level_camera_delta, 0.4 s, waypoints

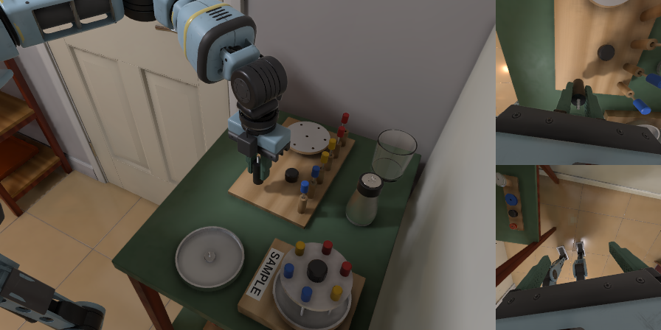R -198 709 75, 0 100 0, -10 0 -99, 110. L 15 552 510, 1 100 -1, 79 -1 -62, 21. Base. Camera 1474, -1 73 69, 100 1 0

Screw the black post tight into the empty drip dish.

R500500500 L434490385500505501479 B500500500
